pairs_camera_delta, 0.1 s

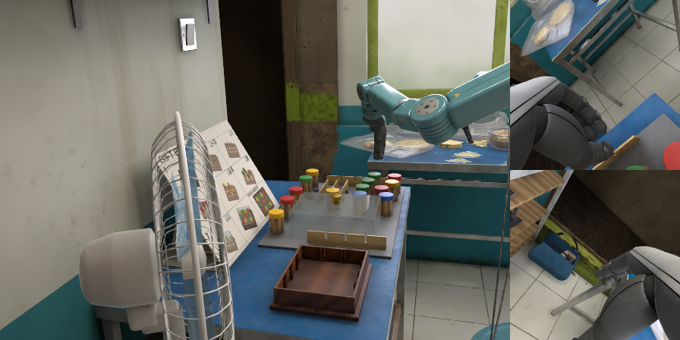R 705 -104 1759, 11 96 25, -90 -1 43, 96, tips 15 -12 123, 21 106 124, 4 106 125. L 386 -46 1540, -1 100 10, -34 9 -94, 14, tips 15 -32 124, 21 -61 125, 4 -61 125. Base. Camera 1300, -6 -96 -28

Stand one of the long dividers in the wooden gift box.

R: position x=+0 y=+0 z=+0 | L: position x=+2 y=+34 z=+10 rotation rx=+0.1 ry=+0.0 rz=+0.1 grip=+1 thumb thumb_x=+0 thumb_y=+0 thumb_z=+0 index index_x=+0 index_y=+0 index_z=+0 middle middle_x=+0 middle_y=+0 middle_z=+0 | base forward=+0 left=+0 turn_left=+0.0
